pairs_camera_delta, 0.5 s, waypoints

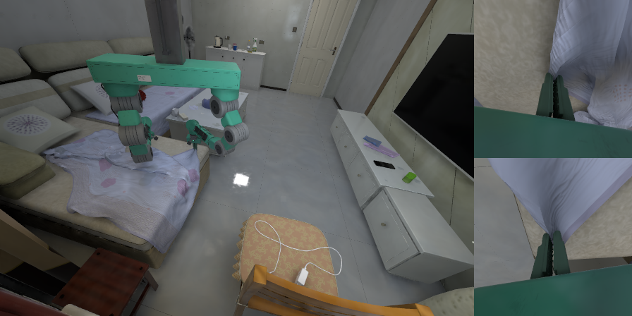R -350 -73 1433, -9 71 70, -99 -10 -2, 5. L -732 -84 1403, -22 72 66, -43 53 -73, 4. Base. Camera 1334, 9 -78 -63

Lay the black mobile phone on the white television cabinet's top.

R: position x=+150 y=-19 z=+39 rotation rx=-2.4 ry=+22.3 rz=+17.7 grip=+2 | L: position x=+70 y=-98 z=+128 rotation rx=+0.0 ry=+6.6 rz=+6.7 grip=+2 | base forward=+0 left=+0 turn_left=+0.0
